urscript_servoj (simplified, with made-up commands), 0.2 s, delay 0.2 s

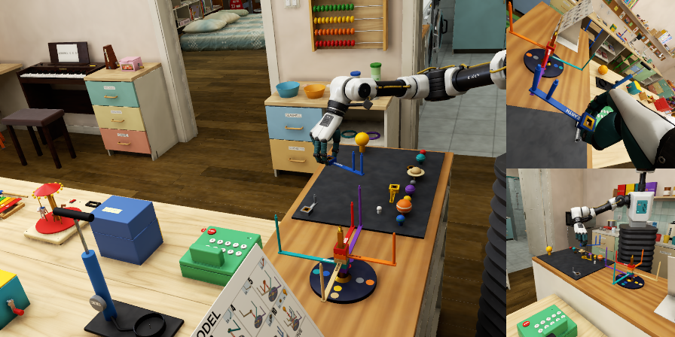R joints 8 67 102 77 -67 -16, 447 -476 205, 0 -1 -100, 89 45 0, 26, tips 15 25 124, 23 67 125, 7 67 125, -10 42 56, -22 41 52. Torso joints 443. Base. Camera 929 763 894, -17 -87 -46, -96 25 -13
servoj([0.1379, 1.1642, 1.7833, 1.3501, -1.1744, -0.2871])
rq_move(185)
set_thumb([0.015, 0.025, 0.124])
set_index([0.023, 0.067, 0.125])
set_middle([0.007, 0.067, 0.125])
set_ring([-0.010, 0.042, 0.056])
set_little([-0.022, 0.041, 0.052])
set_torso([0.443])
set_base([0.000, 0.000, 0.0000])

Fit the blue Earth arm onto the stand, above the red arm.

servoj([0.4135, 0.6992, 1.8995, 0.6600, -1.6017, 0.2130])
rq_move(223)
set_thumb([0.017, 0.046, 0.118])
set_index([0.022, 0.054, 0.121])
set_middle([0.006, 0.056, 0.121])
set_ring([-0.010, 0.044, 0.056])
set_little([-0.022, 0.042, 0.051])
set_base([0.000, 0.000, -0.0003])
